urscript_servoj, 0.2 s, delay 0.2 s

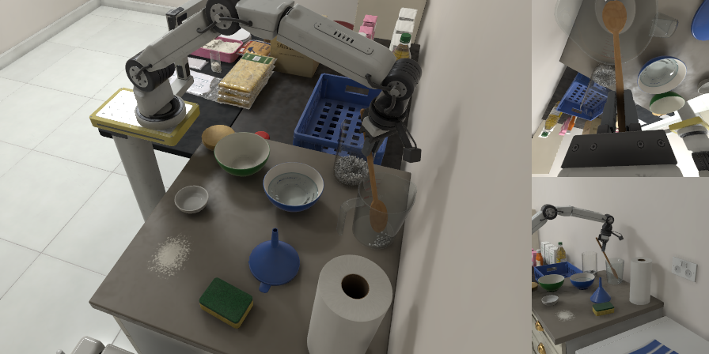R joints 9 47 57 6 84 -148, 673 -63 216, -11 13 -99, -67 -74 -2, 11. Camera 668 -714 769, -23 65 -72, 94 33 0
servoj([0.1485, 0.8163, 0.9951, 0.1113, 1.4610, -2.5772])
rq_move(214)

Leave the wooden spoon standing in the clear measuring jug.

servoj([0.1501, 0.8314, 1.0178, 0.1059, 1.4062, -2.5842])
rq_move(255)
